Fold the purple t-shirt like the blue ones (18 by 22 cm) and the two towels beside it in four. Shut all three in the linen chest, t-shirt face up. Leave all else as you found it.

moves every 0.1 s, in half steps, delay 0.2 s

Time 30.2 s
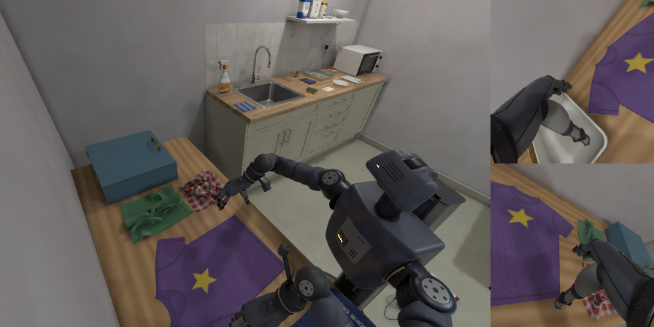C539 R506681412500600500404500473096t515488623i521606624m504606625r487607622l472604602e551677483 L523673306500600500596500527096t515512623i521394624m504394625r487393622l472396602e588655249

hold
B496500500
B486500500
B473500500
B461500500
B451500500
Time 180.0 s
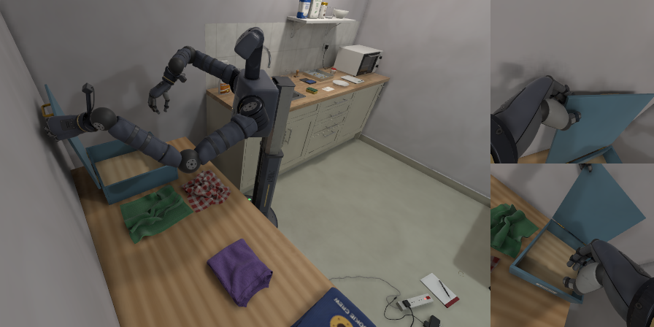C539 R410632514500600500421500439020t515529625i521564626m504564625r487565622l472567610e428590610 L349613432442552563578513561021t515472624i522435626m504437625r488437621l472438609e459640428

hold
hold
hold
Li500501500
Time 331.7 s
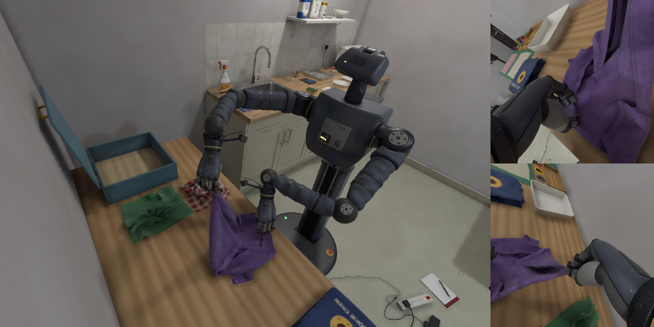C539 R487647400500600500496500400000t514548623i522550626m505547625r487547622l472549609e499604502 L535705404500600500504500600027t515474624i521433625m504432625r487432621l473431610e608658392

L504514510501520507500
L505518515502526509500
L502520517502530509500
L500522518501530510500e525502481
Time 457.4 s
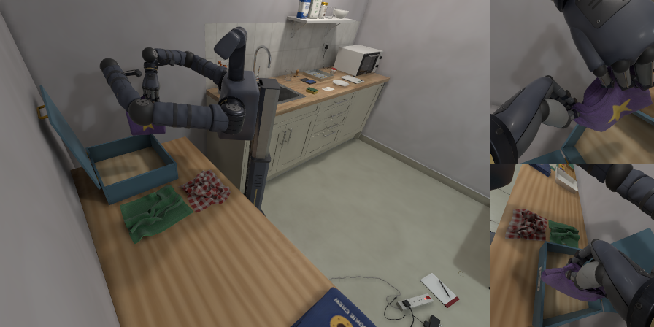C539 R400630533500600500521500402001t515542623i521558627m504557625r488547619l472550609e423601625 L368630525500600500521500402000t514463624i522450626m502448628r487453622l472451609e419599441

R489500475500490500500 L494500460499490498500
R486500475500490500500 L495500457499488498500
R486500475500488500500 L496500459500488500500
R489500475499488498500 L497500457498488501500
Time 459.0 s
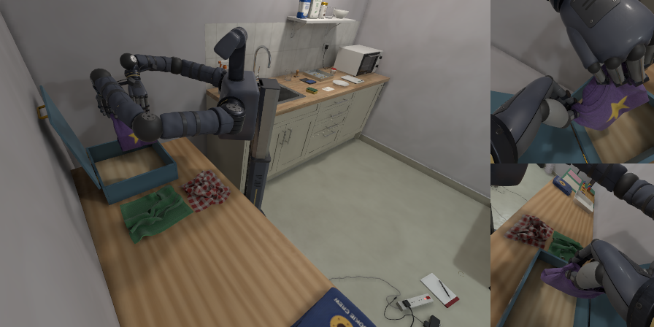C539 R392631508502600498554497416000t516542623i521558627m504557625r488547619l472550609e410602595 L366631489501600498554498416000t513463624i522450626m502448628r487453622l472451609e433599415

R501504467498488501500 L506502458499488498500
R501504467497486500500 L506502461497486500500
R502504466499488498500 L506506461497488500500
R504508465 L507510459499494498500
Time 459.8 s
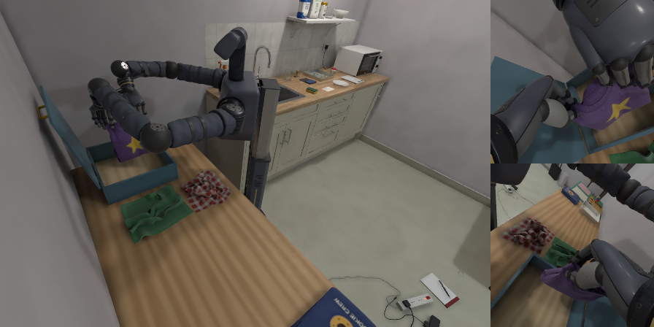C539 R394635493503600497564495424000t516542623i521558627m504557625r488547619l472550609e408605579 L369635470503600496564495423000t513463624i522450625m502448628r487453622l472451609e442601404

R507518475 L507518478497500500500
R506512482499500498500 L507514483
R505510488 L505510488499500498500
Re500498497
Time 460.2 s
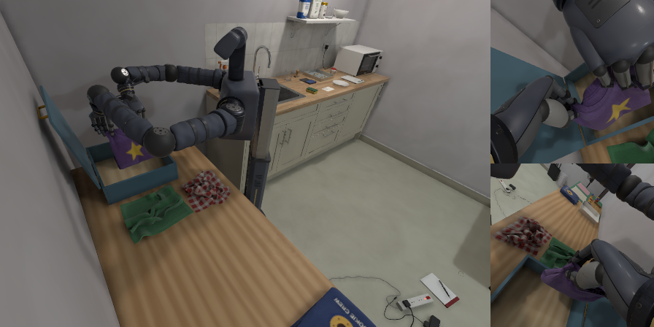C539 R395639487504600495564494424000t516542623i521558627m504557625r488547619l472550609e408607575 L370639465504600495564494424000t513463624i522450625m502448628r487453622l472451609e445603401

L500500500
hold
hold
hold
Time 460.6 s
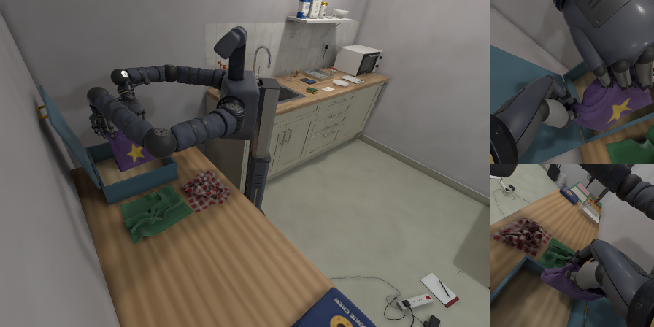C539 R395640486504600495564494424000t516542623i521558627m504557625r488547619l472550609e408607574 L371640464505600495564493424000t513463624i522450625m502448628r487453622l472451609e445603401

hold
R501502502 L500502500
R501512502e500512503 L500512500e501512502
R500528500e501528502 L500528500e500530500
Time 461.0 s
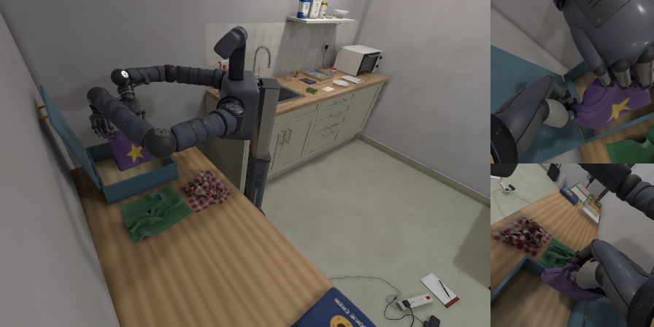C539 R395640486504600495564494424000t516542623i521558627m504557625r488547619l472550609e408607575 L371640464505600495564493424000t513463624i522450625m502448628r487453622l472451609e445603401

R500542500e498540501 L500542500e500540500
R500546500e500542503 L500546500e502538499
R500544500e500542503 L500542500e501538502
R500536500e500540500 L501536502e500542500
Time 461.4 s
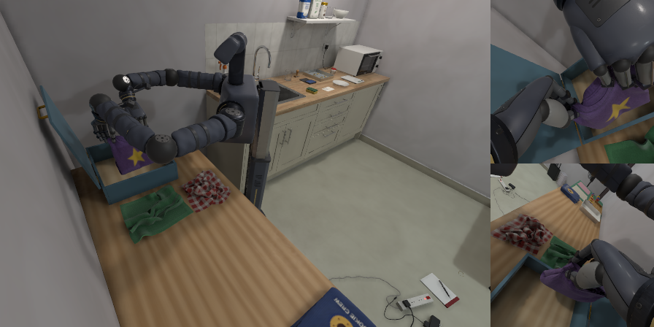C539 R396647486504600495564494424000t516542623i521558627m504557625r488547619l472550609e408612575 L371647464505600494564493424000t513463624i522450625m502448628r487453622l472451609e445609401

R501526502e500532500 L501528502e500534500
R501514502e500520500 L500514500e498522501
Re500506497 L500502500e498510501
hold
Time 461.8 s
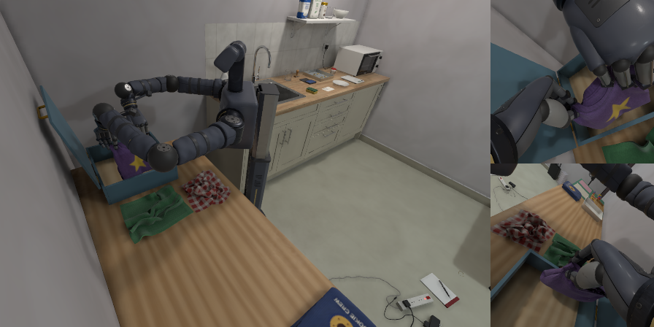C539 R395655487504600495564494424000t516542623i521558627m504557625r488547619l472550609e408622575 L370655464505600495564493424000t513463624i522450625m502448628r487453622l472451609e445618401

hold
hold
hold
R500500500
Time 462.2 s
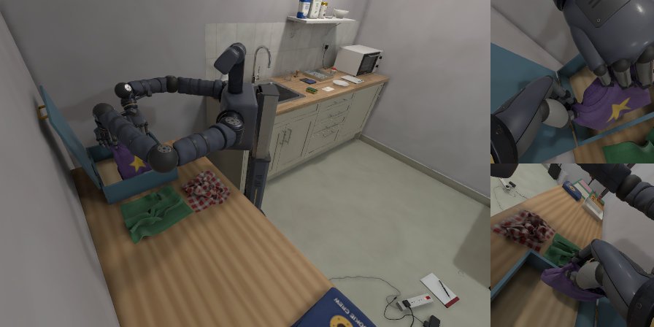C539 R395655486504600495564494424000t516542623i521558627m504557625r488547619l472550609e408622575 L371655464505600495564493424000t513463624i522450625m502448628r487453622l472451609e445618401

hold
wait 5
R500508500 L500508500
R500516500 L500516500
R501526502499500498500 L500526500
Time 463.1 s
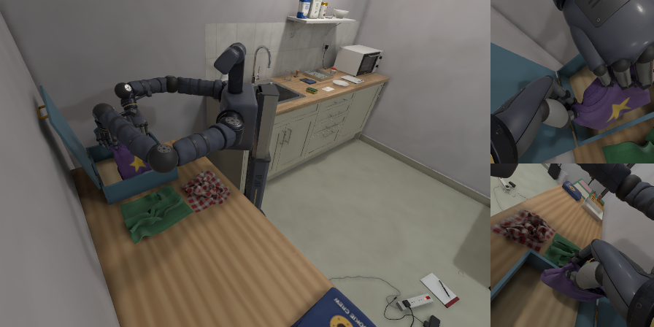C539 R395655486504600495564494424000t516542623i521558627m504557625r488547619l472550609e408622575 L371655464505600495564493424000t513463624i522450625m502448628r487453622l472451609e445618401

R501534502 L498534501
R498536501 L500538503
R497534503498502501500 L498536504
R495532507497502500500 L494532508
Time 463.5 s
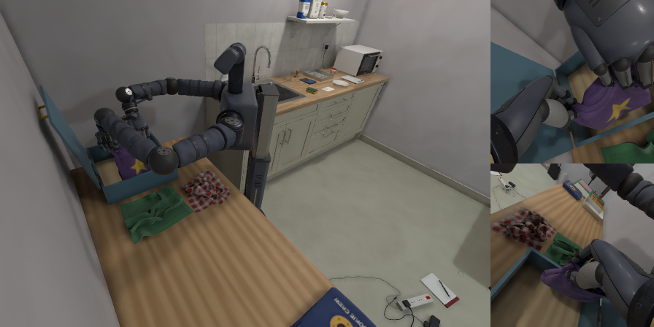C539 R396660486505600495564493424000t516542623i521558627m504557625r488547619l472550609e408625575 L370660464505600495564493424000t513463624i522450625m502448628r487453622l472451609e445621401

R492532512e499512511 L491530513e488506508
R486524520 L486524520e485498513
R483518526499500498500 L481518524497500500500e476504521
R481518527 L480516525e473508524
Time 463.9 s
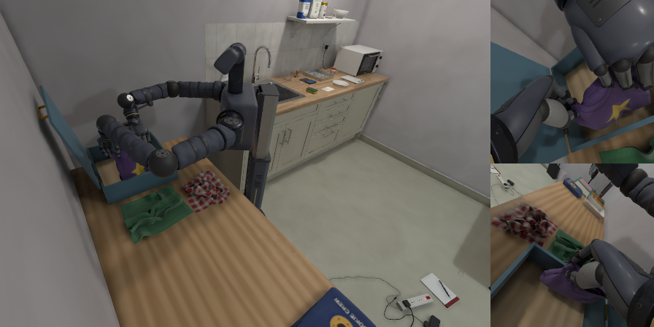C539 R394669488505600494564492423000t516542623i521558627m504557625r488547619l472550609e408630578 L369669467505600495564493424000t513463624i522450625m502448628r487453622l472451609e443623403

R478518527499500498500 L481518527499500498500e476504524
R480516525 L480516525
R481514527 L480514525
R480512528499500498500 L480512525
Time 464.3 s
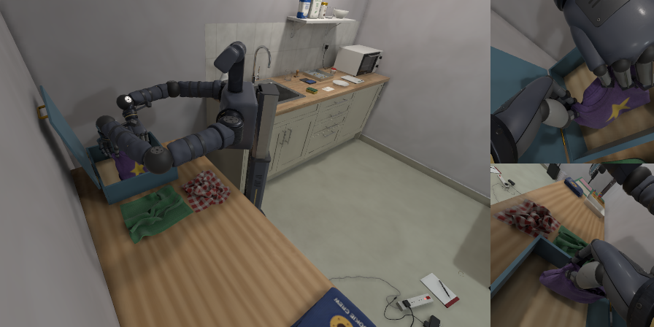C539 R390672493506600493564491423000t516542623i521558627m504557625r488547619l472550609e408631581 L365672472506600493564491424000t513463624i522450625m502448628r487453622l472451609e439624407

R480514528 L481514527497500500500
R481514527 L480514528
R480514525 L478514527
R480516525 L480516525
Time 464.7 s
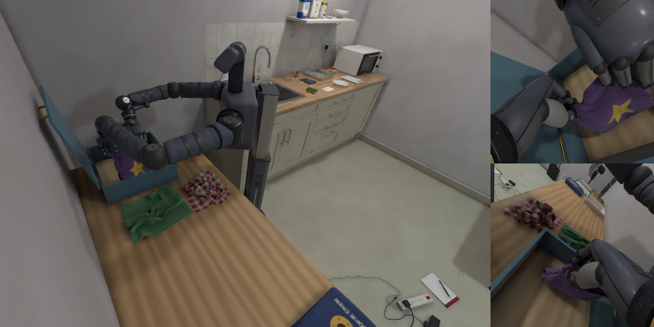C539 R385676500507599492564489424000t516542623i521558627m504557625r488547619l472550609e408634584 L360676478506599492564490424000t513463624i522450625m502448628r487453622l472451609e432626414

R481520524499500498500 L481518524
R483520526 L484520524499500498500
R483520526 L483520523
R483522523 L481520524
